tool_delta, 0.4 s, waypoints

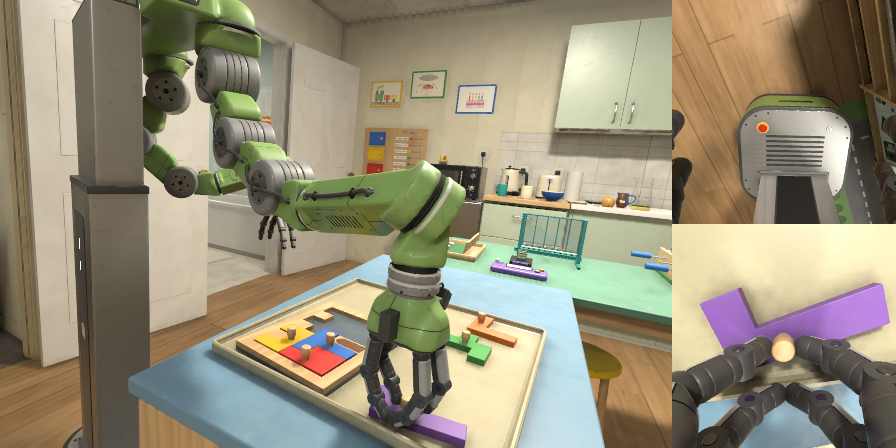R 99 292 413, 0 100 0, 74 0 -67, 12, tips 18 -14 147, 18 14 147, -18 7 147, -18 -6 148. L -183 283 1237, 0 100 0, 66 0 -76, 126, tips 18 74 147, 18 -74 147, -18 -74 147, -18 74 147. Base. Camera 331, 1 17 99, 100 -7 0

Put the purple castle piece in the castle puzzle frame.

R502498468500500498488t500512495i500483492m500482491r500518490 L500500500500500500500 B500500500
